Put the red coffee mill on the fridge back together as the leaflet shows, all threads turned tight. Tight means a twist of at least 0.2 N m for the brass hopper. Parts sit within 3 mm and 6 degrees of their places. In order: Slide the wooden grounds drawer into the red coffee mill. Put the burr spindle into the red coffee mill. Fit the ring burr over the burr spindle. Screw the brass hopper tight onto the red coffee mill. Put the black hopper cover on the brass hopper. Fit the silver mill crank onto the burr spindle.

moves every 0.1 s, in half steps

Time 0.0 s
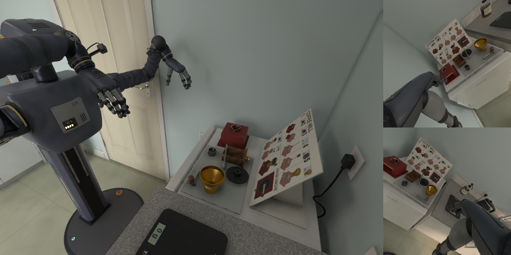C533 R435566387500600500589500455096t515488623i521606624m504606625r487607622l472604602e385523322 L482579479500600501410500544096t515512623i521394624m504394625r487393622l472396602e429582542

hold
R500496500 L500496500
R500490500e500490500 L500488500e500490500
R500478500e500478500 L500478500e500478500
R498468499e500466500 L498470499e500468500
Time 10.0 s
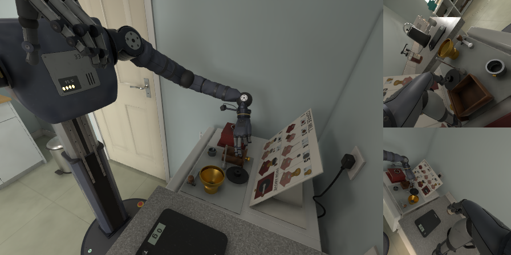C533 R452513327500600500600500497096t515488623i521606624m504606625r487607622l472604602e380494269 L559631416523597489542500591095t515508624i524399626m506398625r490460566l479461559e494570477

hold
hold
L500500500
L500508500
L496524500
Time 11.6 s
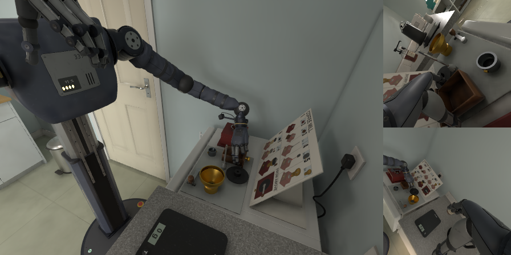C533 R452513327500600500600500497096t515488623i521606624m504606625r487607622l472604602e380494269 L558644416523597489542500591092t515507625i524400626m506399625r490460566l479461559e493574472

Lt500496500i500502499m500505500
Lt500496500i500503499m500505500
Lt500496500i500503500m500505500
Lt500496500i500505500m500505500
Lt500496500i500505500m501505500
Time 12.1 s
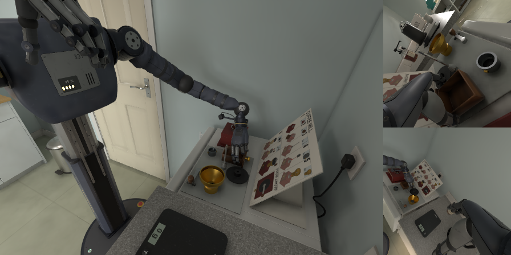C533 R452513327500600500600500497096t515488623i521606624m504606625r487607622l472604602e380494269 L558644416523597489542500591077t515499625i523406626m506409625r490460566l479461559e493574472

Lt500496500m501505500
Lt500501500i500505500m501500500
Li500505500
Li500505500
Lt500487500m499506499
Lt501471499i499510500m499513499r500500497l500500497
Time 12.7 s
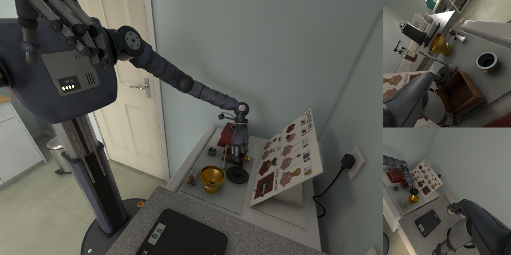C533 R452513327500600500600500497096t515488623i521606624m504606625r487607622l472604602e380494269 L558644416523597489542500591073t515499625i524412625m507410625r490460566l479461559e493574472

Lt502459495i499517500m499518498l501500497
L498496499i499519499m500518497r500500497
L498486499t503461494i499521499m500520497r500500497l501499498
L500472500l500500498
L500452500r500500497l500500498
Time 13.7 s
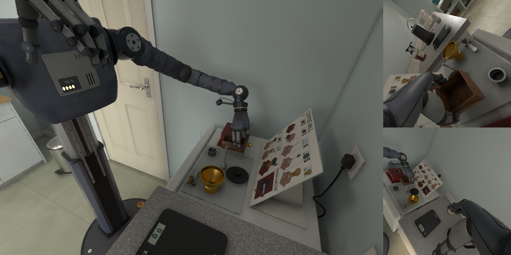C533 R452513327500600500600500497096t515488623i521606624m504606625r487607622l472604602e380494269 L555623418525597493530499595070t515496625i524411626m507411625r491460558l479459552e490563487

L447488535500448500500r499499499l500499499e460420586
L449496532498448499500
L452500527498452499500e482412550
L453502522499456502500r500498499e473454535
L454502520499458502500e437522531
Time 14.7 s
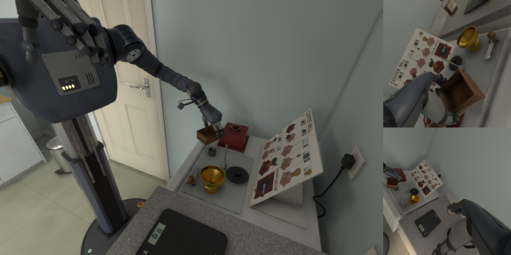C533 R451513328500600500600500497096t515488623i521606624m504606625r487607622l472604602e380494269 L526621436521596517436501576070t515496625i524411626m507411625r490457556l478458551e448567506

L450504534502436501500
L465506537502438501500
L479510541502438501500
L494512543502438501500
L507514545502438501500
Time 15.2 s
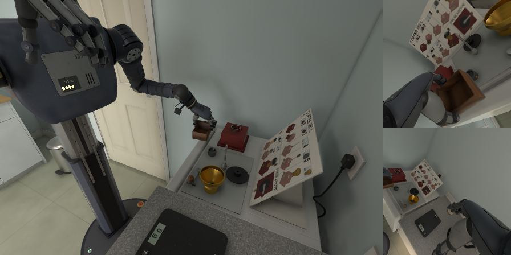C533 R451513327500600500600500497096t515488623i521606624m504606625r487607622l472604602e380494269 L517622447510596526405501532070t515496625i524411626m507411625r490457556l478458551e427584492

L513516546503438502500
L514516545503440502500
L514514545502440501500e523540446
L514514545501438503500e530536448
L515514547501438503500
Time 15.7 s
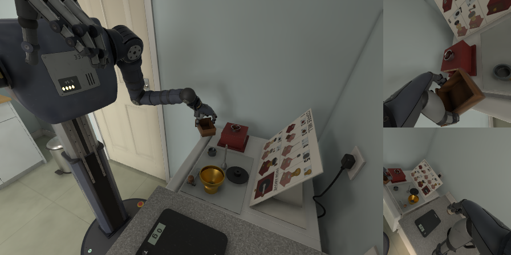C533 R452513327500600500600500497096t515488623i521606624m504606625r487607622l472604602e380494269 L520626462491596527406501467070t515496625i524411626m507411625r490457556l478458551e430595476

L515514547502438501500
L516512550503438502500
L515512547502442501500
L520526536502452501500
L524540522502462501500
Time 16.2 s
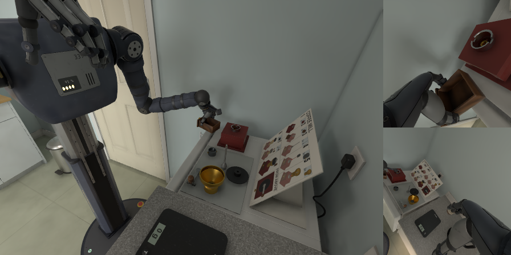C533 R452513327500600500600500497096t515488623i521606624m504606625r487607622l472604602e380494269 L523631475477596519438500422070t515496625i524411626m507411625r490457556l478458551e441601464

L525544506502478501500e533504481
L522542495
L513526494
hold
hold
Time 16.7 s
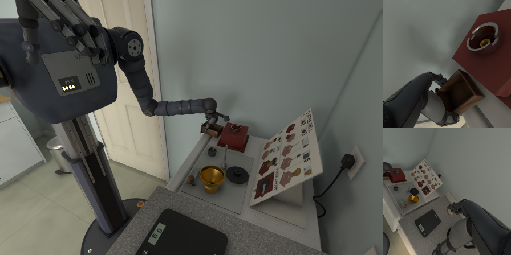C533 R452513327500600500600500497096t515488623i521606624m504606625r487607622l472604602e380494269 L528639475475595517446501416070t515496625i524411626m507411625r490457556l478458551e447602460

hold
L507504497498498499500
L511508493498496499500
L511510493
L508510495
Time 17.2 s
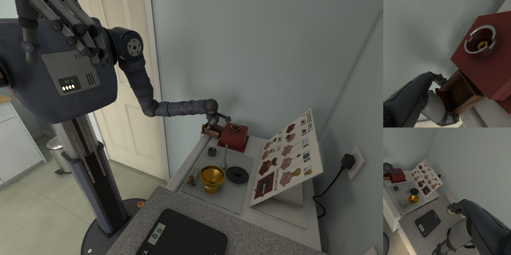C533 R452513327500600500600500497096t515488623i521606624m504606625r487607622l472604602e380494269 L529641474475596516447500415070t515496625i524411626m507411625r490457556l478458551e449602459

L504506498
L504500498
L507498497
L511500498
L513500499
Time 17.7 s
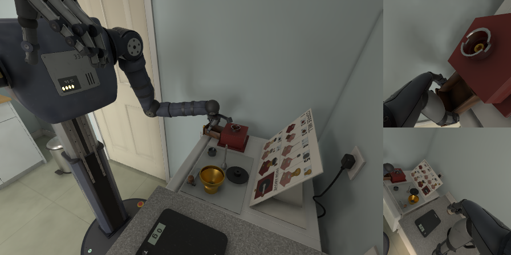C533 R451513327500600500600500497096t515488623i521606624m504606625r487607622l472604602e380494269 L531641473475596516447500415070t515496625i524411626m507411625r490457556l478458551e450602458

L511500502
L510500504
L509498501
L508498495498496499500
L508500491498492499500
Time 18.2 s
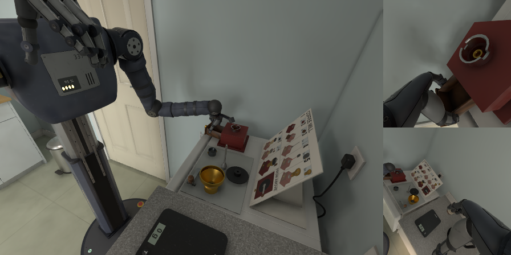C533 R451513327500600500600500497096t515488623i521606624m504606625r487607622l472604602e380494269 L534641473475596515448500415070t515496625i524412626m507411625r490457556l478458551e453602457

hold
hold
L500500500
hold
L501498498500498500500
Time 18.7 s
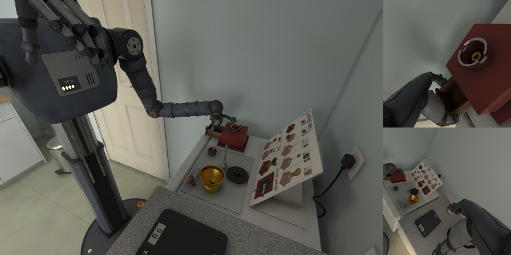C533 R452513327500600500600500497096t515488623i521606624m504606625r487607622l472604602e380494269 L534641472475596514450500413070t515496625i524412626m507411625r490457556l478458551e454602456

L505498492498492499500
L511500486499488497500
L513500482499486497500
L512500484498488499500
L513500487498492499500
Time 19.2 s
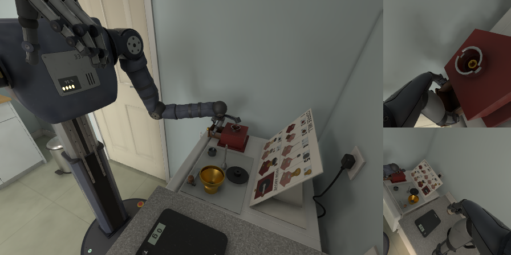C533 R452513327500600500600500497096t515488623i521606624m504606625r487607622l472604602e380494269 L537641469476596511459500409070t515496625i524412626m507411625r490457556l478458551e458602452

L513500491499498497500
hold
hold
hold
Lt502480499i499510500m500510499
L500498500500498500500t499500500i500501500m500501500
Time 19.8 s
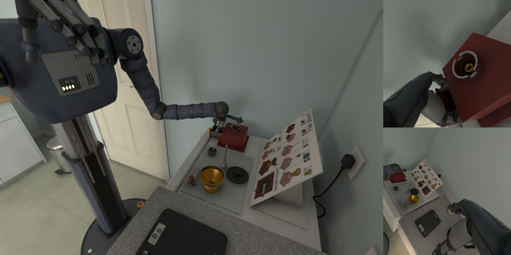C533 R452513327500600500600500497096t515488623i521606624m504606625r487607622l472604602e380494269 L539642468477597511460500409070t516497625i524412626m507411625r490457556l478458551e460602451

Lt500501500i500498500m500499500
Lt500502500i500497500m500497500
Lt500502500i500496500m500496500
L500494500t500506500i500493500m500492500r500501502l500501501
L499472502t500505500i500494500r500502504l500502504
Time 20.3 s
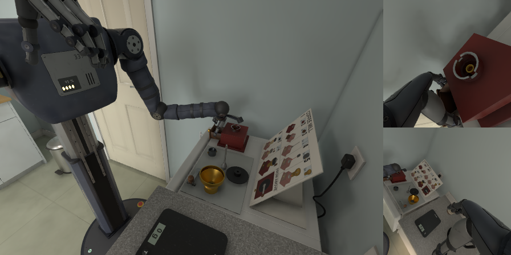C533 R452513327500600500600500497096t515488623i521606624m504606625r487607622l472604602e380494269 L539640468477597510460500408085t516504625i524404626m507404625r490458557l478459552e460602450

L494450501r500501503l500501503
L469450500495502492500r500501506l501501506
L441462496492502486500i500499500m499500500
L413482492490500479500r500501505l501501504e392514514
L399500491488500474500r500500502
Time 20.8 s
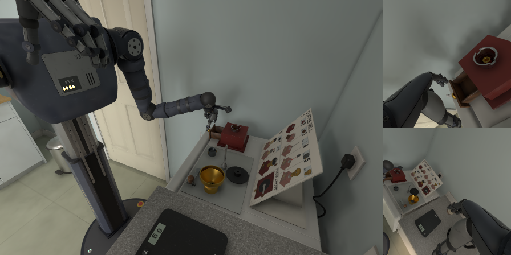C533 R452513327500600500600500497096t515488623i521606624m504606625r487607622l472604602e380494269 L525631466490599505459500409089t516505624i524401626m506402625r490460565l479461559e446604453

L412524494489498476500t499500500r500500502e372498511
L439544495491498485500e408486529
L478554493e462484545
L511552490498500499500e508490543
L535530486e535500520
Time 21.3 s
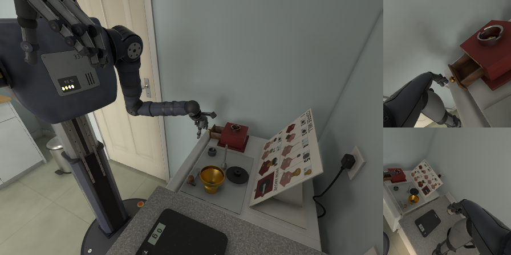C533 R451513327500600500600500497096t515488623i521606624m504606625r487607622l472604602e380494269 L516641464500600500460500408089t515505624i524401626m506402625r490460566l479461560e427601461

L545508481e547506497
L547498478
L544500476
L538500481
L529500488i500501500
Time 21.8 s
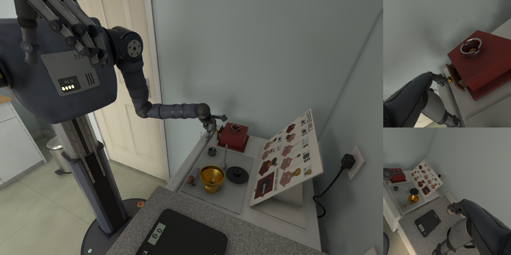C533 R452513327500600500600500497096t515488623i521606624m504606625r487607622l472604602e380494269 L529643458500600500460500408089t515505624i524401626m506402625r490460566l479461560e440603458

L520500491
L514500492
L514498492
L511496493
L491486504
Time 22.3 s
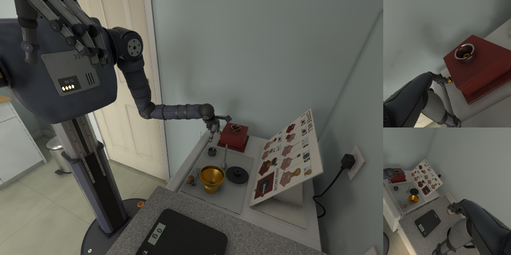C533 R452513327500600500600500497096t515488623i521606624m504606625r487607622l472604602e380494269 L532642457500600500460500408088t515505624i523402626m506402625r490460566l479461560e444603456

L471470515
L474442514
L486420508e508496517
L493424503e519494515
L499442502
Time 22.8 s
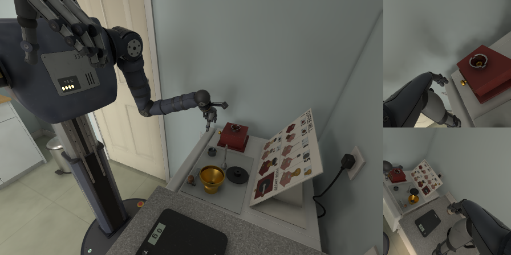C533 R451513327500600500600500497096t515488623i521606624m504606625r487607622l472604602e380494269 L527625459500600499460500408088t515505624i523402626m506402625r490460566l479461560e443602459

L500470500
L500490500
hold
hold
L504486479500512500500t500496500i500503500m500504500
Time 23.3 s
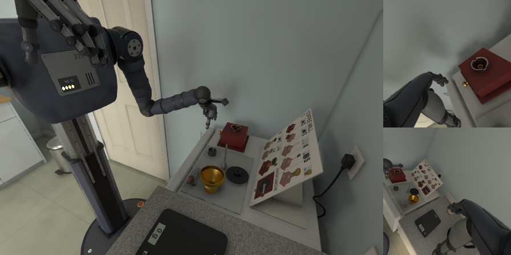C533 R451513327500600500600500497096t515488623i521606624m504606625r487607622l472604602e380494269 L527622459500600499460500408088t515505624i523402626m506402625r490460566l479461560e445602460

L510470454500526500500t500488500i500511500m500512500
L513456435500534500500i500511500m500512500
L515450424500540500500t500490500i500510500m500512500
L516452418500544500500t500490500i500511500m500512500
L516460415500546500500t500490500i500511500m500512500e544494497
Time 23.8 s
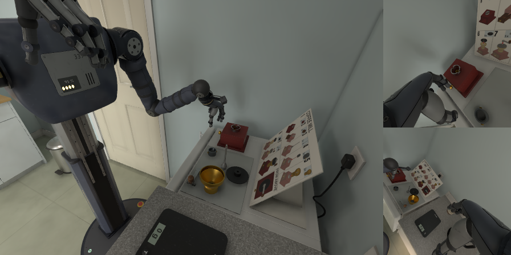C533 R452513327500600500600500497096t515488623i521606624m504606625r487607622l472604602e380494269 L531611441500600500432500426057t515490625i523418626m506419626r490460566l479461560e453601459

L516470415500546500500t500490500i500511500m500512500
L516484415498546499500t500491500i500506500m500505500
L515496417498546499500t500491500i500506500m500505500
L514504419498544499500t500498499i500504499m500503499
L513510420498542499500t501490498i500509499m500508498r500500498l500499498
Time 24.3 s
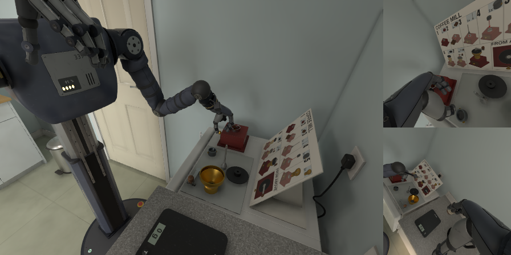C533 R452513327500600500600500497096t515488623i521606624m504606625r487607622l472604602e380494269 L536608418500600500407500462031t515477624i523430625m506431625r490460566l479461560e462600456

L513512423500540500500t500496499i500502499m500502499r500500499l500499500
L513510435500536500500t501487498i499505499m500505499r500500498l500500499
L511508450498528499500t500503501i500497501m500497501r500500501l500500501
L505504473498516499500
hold
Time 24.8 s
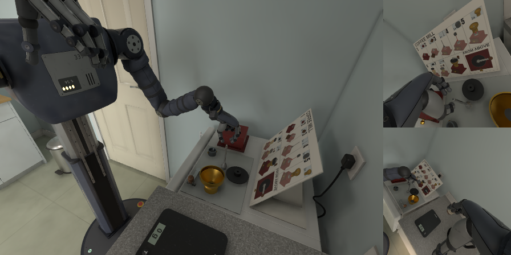C533 R452513327500600500600500497096t515488623i521606624m504606625r487607622l472604602e380494269 L539610402500600501400500491026t515473624i523432626m506433625r490460566l478461559e466599453

hold
L499500502
L500504500
L500520500e495500508
L500538500499498502500e485502512
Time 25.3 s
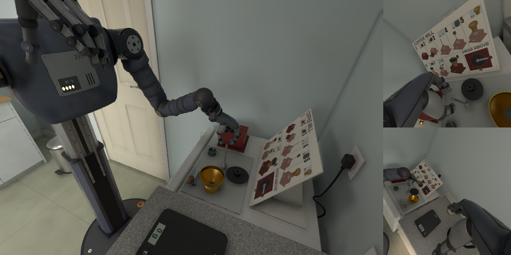C533 R452513327500600500600500497096t515488623i521606624m504606625r487607622l472604602e380494269 L539613402500600500400500490028t515475624i523432626m506432625r490460566l478460559e466599454

L499546502
L500546500
L500538500
L500528500
L500516500
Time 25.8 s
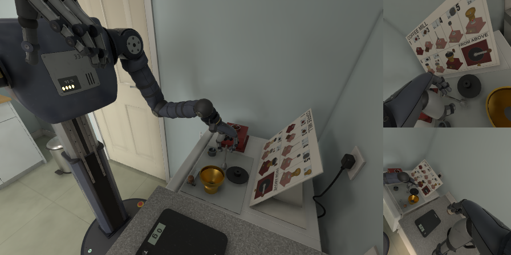C533 R452513327500600500600500497096t515488623i521606624m504606625r487607622l472604602e380494269 L539623402500600500401500490028t515475624i523432626m506432625r490460566l478460559e461600455

hold
hold
Lt500495500i500505500m500504500
Li500506500
Lt500495500i500507499m500504500
Lt500496500i500507499m500504500
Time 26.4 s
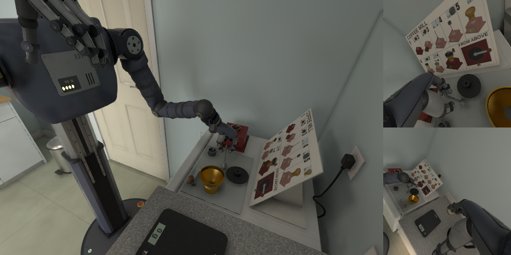C533 R452513327500600500600500497096t515488623i521606624m504606625r487607622l472604602e380494269 L539623402500600500401500490019t515470624i523438626m506436625r490460566l478460559e461600455

Lt500496500m500504500
Lt500496500i500504500m500505500
Lt500496500i500504500m500505500
Lt500496500i500504500m500505500
Lt499496500i500504500m500505500
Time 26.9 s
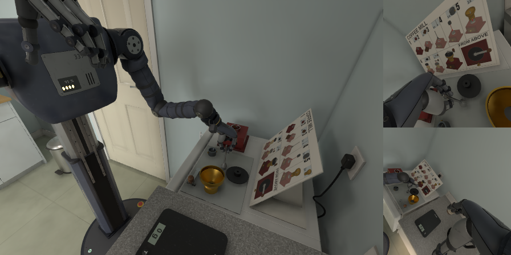C533 R452513327500600500600500497096t515488623i521606624m504606625r487607622l472604602e380494269 L539623402500600500401500490004t516464624i524446625m506444625r490460566l478460559e461600455

Lt499496500i500504500m500505500
Lt500495500m500505500
Lt501497499i500501500m500501499
Lt501496498r500500498l501500498
L500492500t500497498r500500497
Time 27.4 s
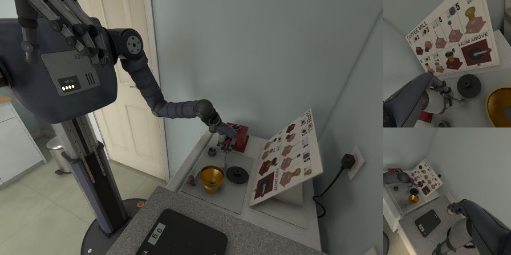C533 R452513327500600500600500497096t515488623i521606624m504606625r487607622l472604602e380494269 L539623402500600500401500490000t516462624i524447626m506446625r490460565l479461559e461600455

L500482500t500496499i499503499m500503499l500500497
L501464503m500504499r500499498
L502450508
L511442528
L523440550
